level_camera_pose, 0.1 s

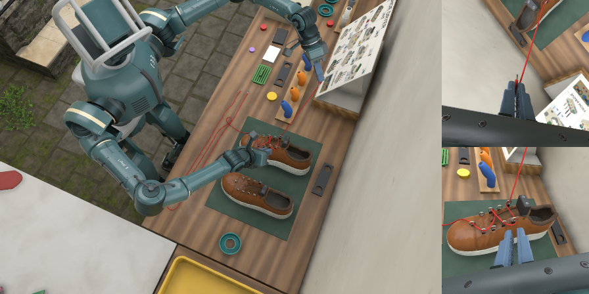R 144 1239 563, 61 65 46, 78 -42 -45, 8. L 316 1038 747, 36 79 -50, -2 54 84, 4. Base. Camera 1392, -2 90 43, 100 2 0
R536810391561565546578458455008 L579760437536579450498554584004 B500500500

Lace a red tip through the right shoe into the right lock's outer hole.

R536810391561565546578458455009 L579764436537580453501551586000
